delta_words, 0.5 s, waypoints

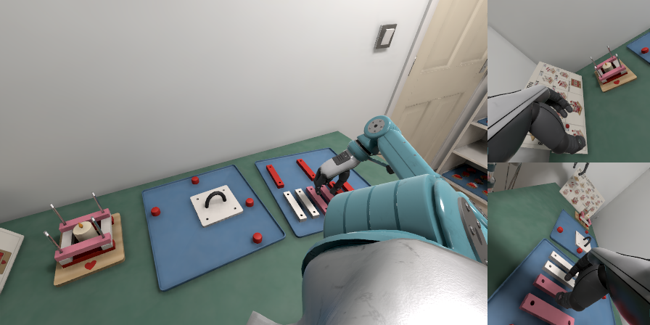R 248 495 511, -4 100 6, -99 -3 -13, 15, tips 15 25 124, 15 68 125, 7 44 74. L -385 334 65, 0 100 0, 76 0 -64, 50, tips 15 -14 124, 21 -79 125, 4 -79 125. Base. Head -59 37. Camera 559, 0 60 80, 100 0 0

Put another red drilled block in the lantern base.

R right 73 down 8 away 18 tipaway 4 ccw 10 tipright 1t500500500i500500500m500500500 L right 0 close 1t500500500i500500500m500500500 B500500500 E501500
